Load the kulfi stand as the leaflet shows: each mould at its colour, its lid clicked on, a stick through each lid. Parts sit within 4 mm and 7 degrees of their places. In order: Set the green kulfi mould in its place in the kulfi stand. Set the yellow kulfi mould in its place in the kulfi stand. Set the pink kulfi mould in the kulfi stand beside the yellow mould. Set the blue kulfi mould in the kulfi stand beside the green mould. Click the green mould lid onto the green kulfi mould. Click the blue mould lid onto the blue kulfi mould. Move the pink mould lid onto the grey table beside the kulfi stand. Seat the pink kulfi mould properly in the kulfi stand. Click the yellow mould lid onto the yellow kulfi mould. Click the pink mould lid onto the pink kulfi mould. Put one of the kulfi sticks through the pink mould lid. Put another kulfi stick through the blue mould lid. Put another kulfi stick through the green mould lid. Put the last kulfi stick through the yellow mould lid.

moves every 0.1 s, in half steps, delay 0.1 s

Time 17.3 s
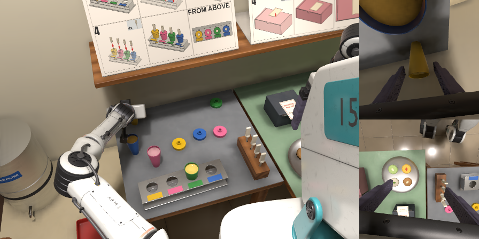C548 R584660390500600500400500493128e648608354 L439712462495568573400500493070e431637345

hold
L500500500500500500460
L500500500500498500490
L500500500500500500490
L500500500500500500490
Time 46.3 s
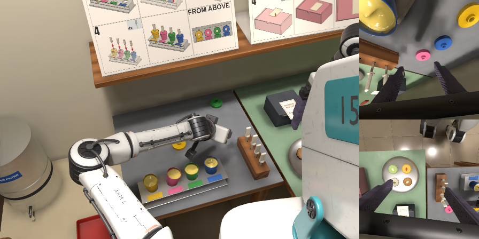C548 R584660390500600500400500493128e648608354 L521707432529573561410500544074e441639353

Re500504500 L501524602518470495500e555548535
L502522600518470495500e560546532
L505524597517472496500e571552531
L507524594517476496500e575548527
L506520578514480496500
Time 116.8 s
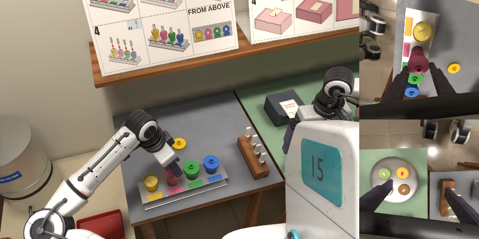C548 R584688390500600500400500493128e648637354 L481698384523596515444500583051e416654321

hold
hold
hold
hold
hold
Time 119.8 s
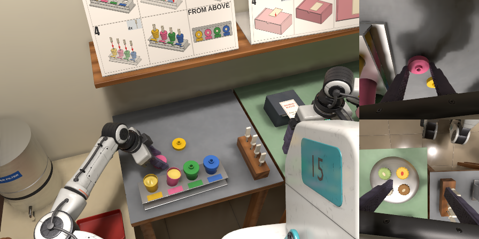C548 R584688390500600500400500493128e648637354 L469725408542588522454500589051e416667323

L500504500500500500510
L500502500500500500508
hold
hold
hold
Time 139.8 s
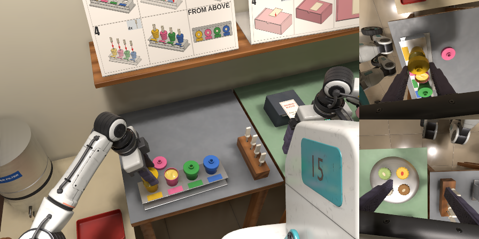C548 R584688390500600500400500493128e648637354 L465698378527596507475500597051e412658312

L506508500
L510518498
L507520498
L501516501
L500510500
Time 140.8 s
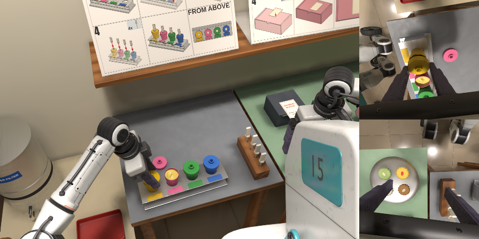C548 R584688390500600500400500493128e648637354 L465703378527596507475500597051e412660311

L496502499501500496500
L499504499502500491500
L500504500503500484500
L501504501504500480500
L500504500506500478500
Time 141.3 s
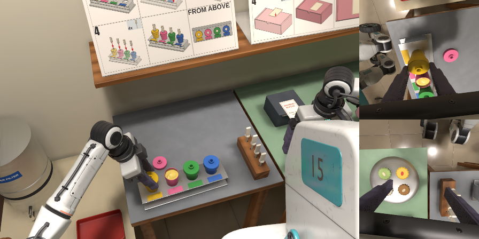C548 R584688390500600500400500493128e648637354 L464703378535593509475500597051e410663306

L500502500506500481500
L501502501503500487500
hold
hold
hold
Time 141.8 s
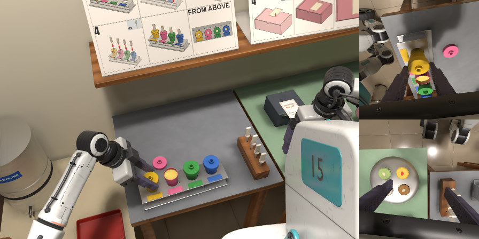C548 R584688390500600500400500493128e648637354 L464704378546588512476500597051e409665302

L501508499
L501518499
L500520500
L500524500
hold
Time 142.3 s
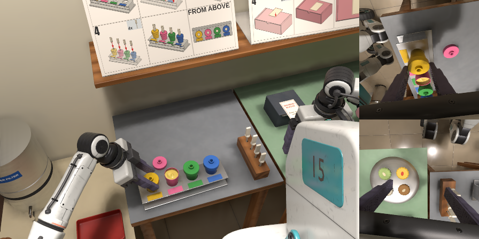C548 R584688389500600500400500493128e648637354 L465705378546588513475499597051e409665301

hold
L499504499
L499488499
L499474499
L501468501
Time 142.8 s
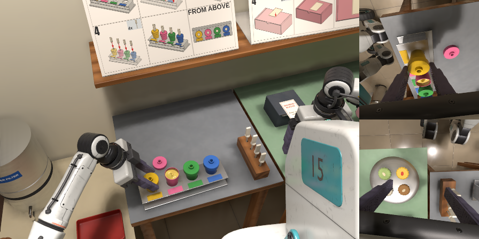C548 R584689390500600500400500493128e648637354 L464704378546588512476500597051e409665302

L500480500
hold
L500498500
hold
hold
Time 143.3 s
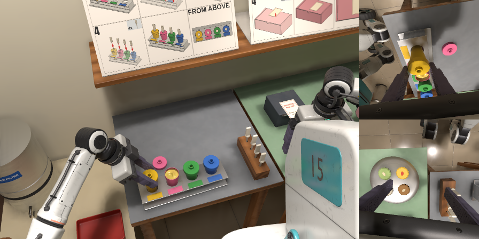C548 R584688390500600500400500493128e648637354 L465701378546588512476500597051e409664303

hold
hold
hold
L500514500501500499500
L500526500
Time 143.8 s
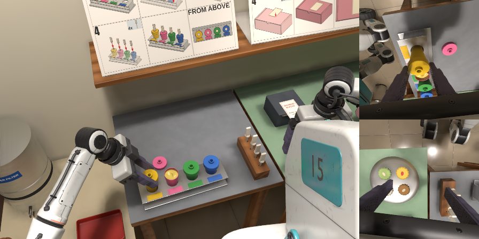C548 R584688390500600500400500493128e648637354 L465701378546588512476500597051e409664302

L500524500
L500512500
L500506500
L500504500500500500510
L500502500501500499509
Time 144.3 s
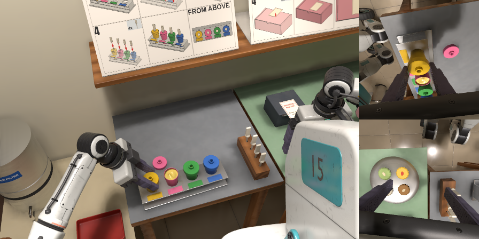C548 R584688390500600500400500493128e648637354 L465705378546588512476500597051e409665301

hold
hold
hold
hold
hold
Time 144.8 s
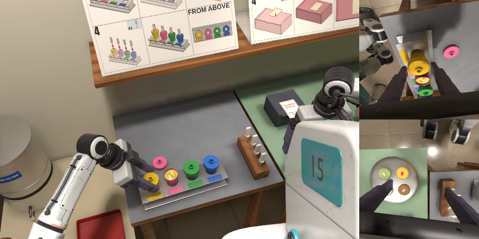C548 R584688390500600500400500493128e648637354 L465705378547587513476499597060e409666301

hold
hold
hold
hold
hold
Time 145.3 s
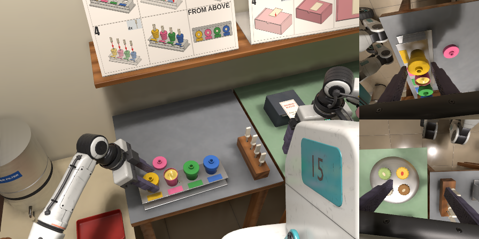C548 R584688390500600500400500493128e648637354 L465705378547587513476499597060e409666301

hold
hold
hold
hold
hold
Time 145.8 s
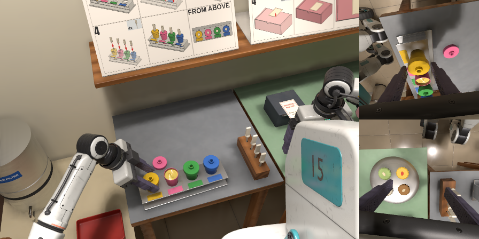C548 R584688390500600500400500493128e648637354 L465705378547587513476499597060e409666301

hold
hold
hold
hold
L500486500497500500500
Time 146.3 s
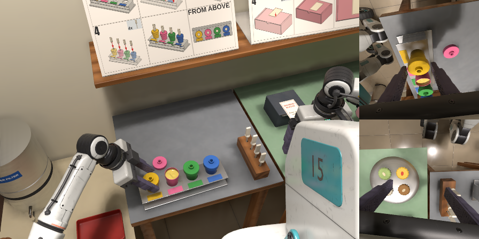C548 R584688390500600500400500493128e648637354 L465705378547587513476499597060e409666301

L500472500
L500466500
L500468503
L497474516e505482518
L492478533500500500515
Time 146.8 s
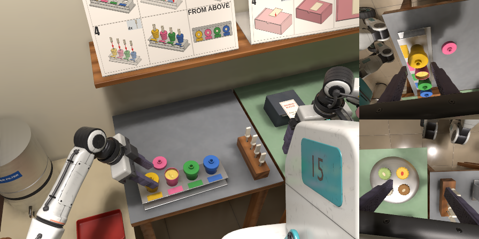C548 R584688390500600500400500493128e648637354 L465698378547588511476500597060e410663304

L486482557500502503500
L486492576
L492514584500502503500
L496536580
L498556565
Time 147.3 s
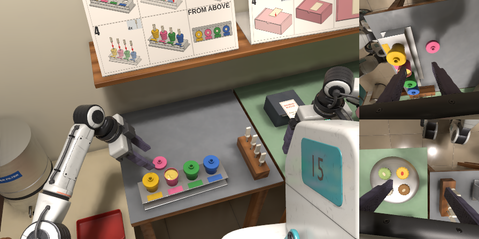C548 R584689390500600500400500493128e648637354 L462697396546588510478501597075e416659321

L502570549
L502566531503496500500e504514511
L502550515e499508499
L500524506
L499508501500498500500
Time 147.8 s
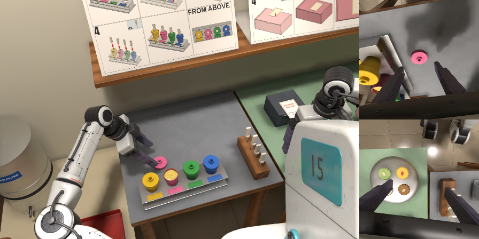C548 R584688390500600500400500493128e648637354 L462712406546588511476500597075e417662325

hold
hold
hold
hold
hold
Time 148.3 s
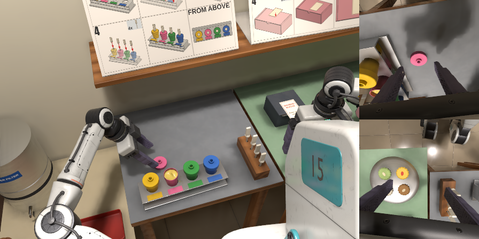C548 R584688390500600500400500493128e648637354 L462713406546588511475500597075e417662325

L503504500
L513526503
L523548507
L526554507
L524548506
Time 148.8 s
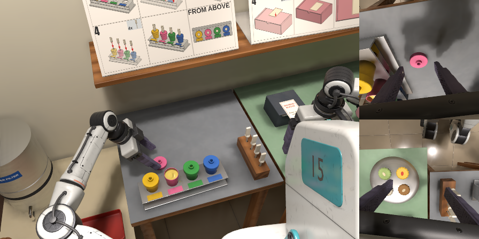C548 R584689390500600500400500493128e648637354 L465720407546588511476500597075e418665327

L517534505
L510520504
L504508501
hold
hold
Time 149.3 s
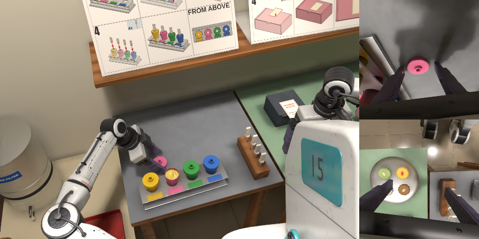C548 R584688390500600500400500493128e648637354 L469726408546588511476500597075e418667328

L500500500500500500460
L500500500500500500460
L500500500500500500460
L500500500500500500460
L500500500500500500490
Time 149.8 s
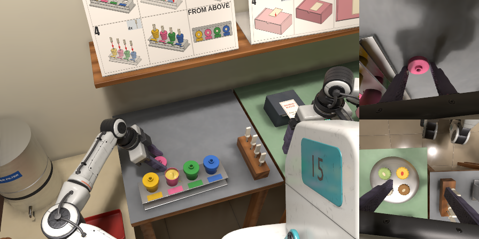C548 R584688390500600500400500493128e648637354 L469726408546588511476500597051e418667328

L500500500500500500490
L500500500500500500490
hold
hold
hold
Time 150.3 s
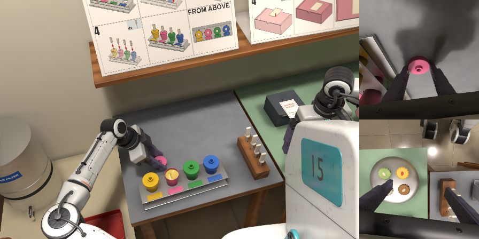C548 R584688390500600500400500493128e648637354 L469726408546588511476500597051e418667328

hold
hold
hold
hold
hold
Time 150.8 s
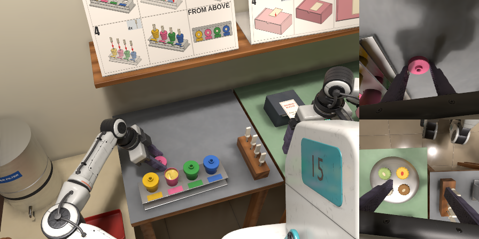C548 R584688390500600500400500493128e648637354 L469726408546588511476500597051e418667328

hold
hold
hold
L500482500
L500462500
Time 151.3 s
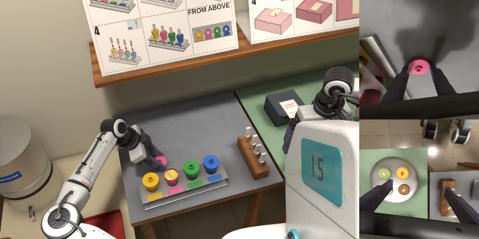C548 R584688390500600500400500493128e648637354 L469726408546588511476500597051e418666328

L503440497500498503500
L507426493498498506500e504466501
L512420481498498509500e504458498
L517420469496498510500
L521430452495500512500
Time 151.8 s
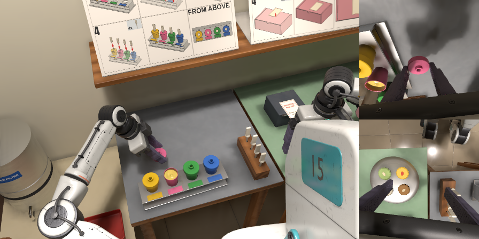C548 R584689390500600500400500493128e648637354 L471708405541590512474499596051e419658327

L526444437495502514500
L530466427495502514500
L532484424494502513500
L532498437495502509500
L527506454496504507500
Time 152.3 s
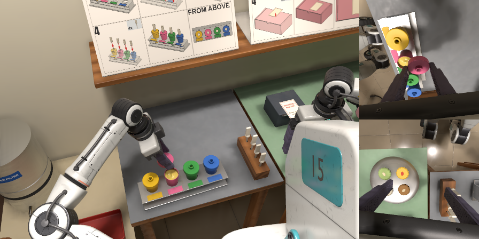C548 R584688390500600500400500493128e648637354 L478697387529595508474499597051e417654323

L516506476
hold
L501500499
hold
hold
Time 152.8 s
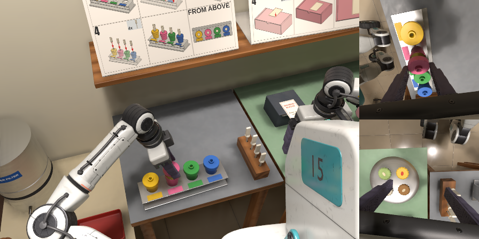C548 R584688390500600500400500493128e648637354 L481697383527596507476500597051e417654323

hold
hold
hold
hold
hold
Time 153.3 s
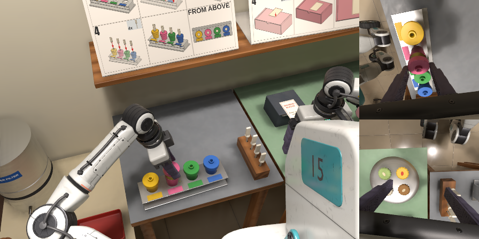C548 R584688390500600500400500493128e648637354 L481697383527596507476500597051e417654323

hold
hold
L503512503
L506522502
L504522501e500500500
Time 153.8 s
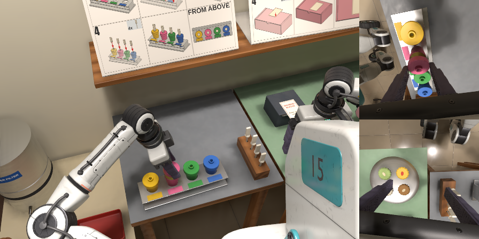C548 R584688390500600500400500493128e648637354 L482699383527596507476500597051e417654323

L501516501
L500510500
L497506500
L496502499
L494500498
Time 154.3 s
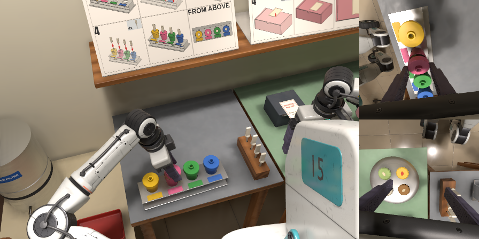C548 R584689390500600500400500493128e648637354 L482702383527596507476500597051e417655322

L491500498
L491502498
L496504499500498497500
L499504499502498491500
L500504500505500486500
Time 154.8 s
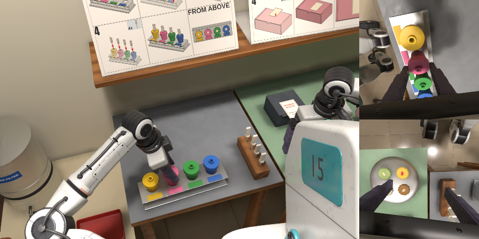C548 R584689390500600500400500493128e648637354 L480703383529596507475500597051e415656320

L500504500506500481500
L501504501506500478500
L501502501506500478500
L501500501503500487500
hold
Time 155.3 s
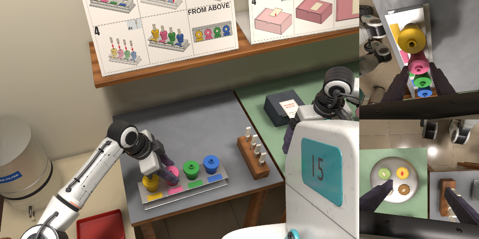C548 R584688390500600500400500493128e648637354 L480704383545589512475500597051e412661312

hold
hold
L500510500
L500518500
L500520500
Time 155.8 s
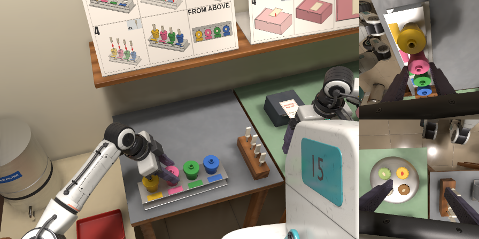C548 R584688390500600500400500493128e648637354 L481704383546588512475499597051e412661312

L500526500
L500526500
L499522499
L499506499
L499492499
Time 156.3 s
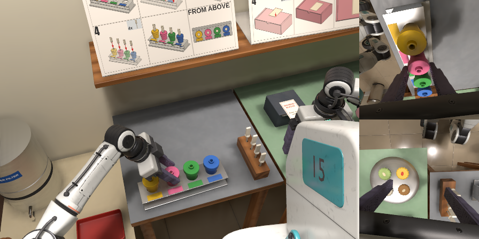C548 R584689389500600500400500493128e648637354 L481705383546588513475499597051e412662312

L500478500
L500470500
L500478500
hold
hold
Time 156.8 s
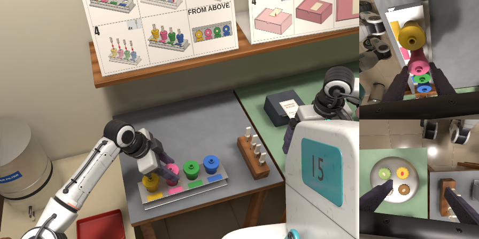C548 R584688390500600500400500493128e648637354 L481701383545588512475500597051e412661313

hold
hold
hold
hold
hold
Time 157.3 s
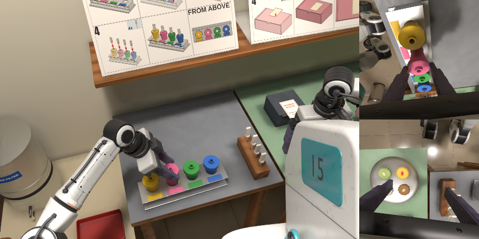C548 R584688390500600500400500493128e648637354 L481701383545588512475500597051e412661313

L500502500
L500512500
L501524499501500499500
L501522499
L500512500
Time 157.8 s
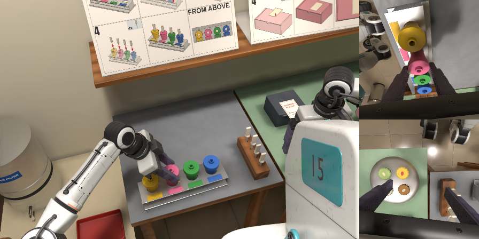C548 R584688390500600500400500493128e648637354 L481704383546588512475499597051e412662312

L500506500
L500504500500500500510
L500502500500500500508
hold
hold
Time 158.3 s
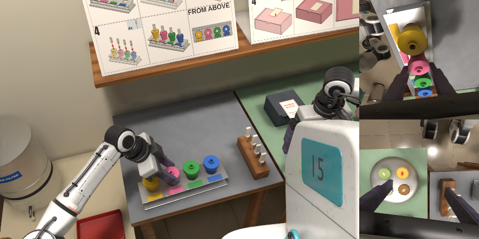C548 R584688390500600500400500493128e648637354 L481705383546588512475499597052e412662312

L500500500
hold
hold
hold
hold
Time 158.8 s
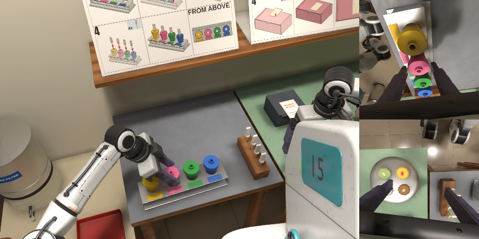C548 R584688390500600500400500493128e648637354 L481705383546588512475499597059e412662312

hold
L500486500
L500472500499500499500e503484503
L500468500
L504470498
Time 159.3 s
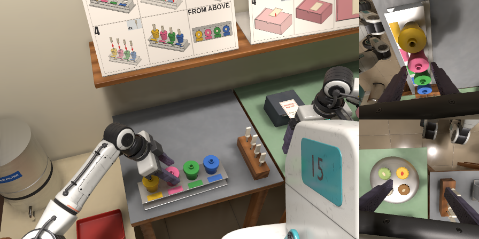C548 R584689390500600500400500493128e648637354 L481701383546588512475500597059e412660312

L523476501
L546482503501500499464
L573482508501500496500
L590480513501498493500
L599480518501498493500
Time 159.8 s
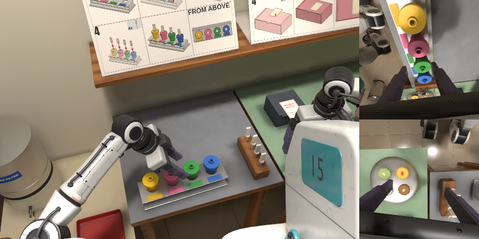C548 R584688390500600500400500493128e648637354 L493695384548587512475500597059e416656321

L600484519502498491500e534474555
L602488521504500490500e539476556
L602490521504500490500e542480556
L602494521502500491500e546482557
L600498519502500494500e550484555
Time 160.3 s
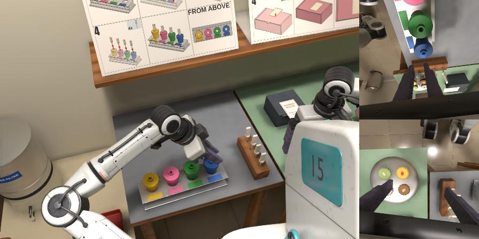C548 R584688390500600500400500493128e648637354 L521692389554583514474500597023e427650337

L599504518502500494500e556486555
L596508513e557488550
L580508509503502497500e552490541
L558506506
L529502504
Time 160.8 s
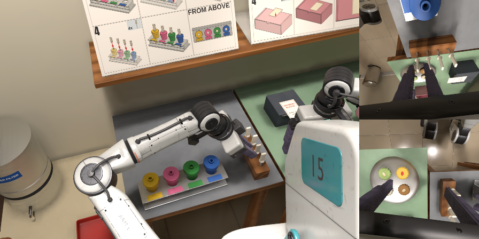C548 R584689390500600500400500493128e648637354 L547693393557581514475500597023e442647349

L508502499
L500500500
hold
hold
hold
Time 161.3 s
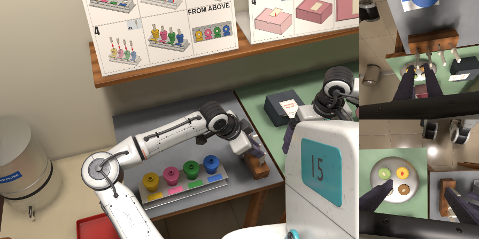C548 R584688390500600500400500493128e648637354 L548693393557581515475500597023e443647350

L513522503499502499500
L527544508
L532550509
L529542507
L520530504
